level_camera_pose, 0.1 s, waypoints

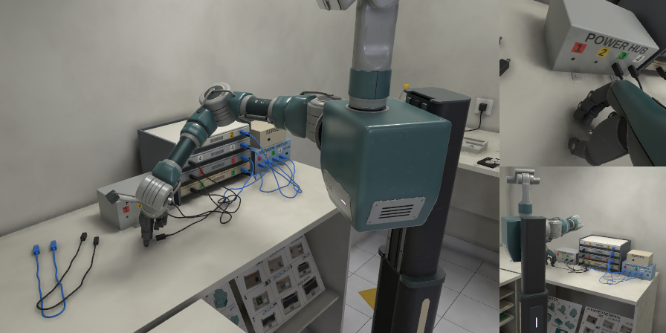R -302 623 982, -15 99 -3, -18 0 98, 24, tips 15 27 125, 24 67 126, 6 66 125, -10 40 66, -22 39 59. Base. Camera 639, 0 38 92, 100 1 0
R425656495485599497482500598024t500500500i500500500m500500500r500500500l500500500 B500500500

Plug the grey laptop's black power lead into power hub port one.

R425656495486599494463500593025i500499500m500501501r500501499l501500499
